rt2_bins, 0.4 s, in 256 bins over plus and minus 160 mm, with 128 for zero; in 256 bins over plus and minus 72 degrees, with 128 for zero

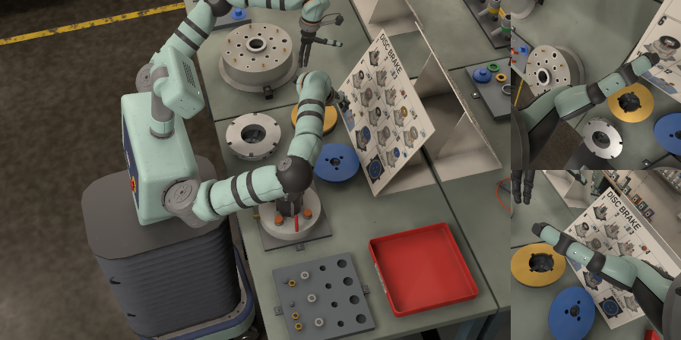R 543 -36 1082, -17 7 -98, 96 23 -14, 76, tips 101 3 42, 18 92 103, 3 92 105. L 553 160 1096, -28 -67 -69, 2 -72 69, 76, tips 101 -3 42, 18 -92 103, 3 -92 105. Base. Camera 66 -1219 2545, 12 58 -80, 95 -29 -7

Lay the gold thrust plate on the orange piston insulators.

0 131 148 128 128 153 74 13 128 128 128 128 128 128 128 128 128 136 126 72 128 128 127 14 128 128 128 128 128 128 128 128 128 128 128 128
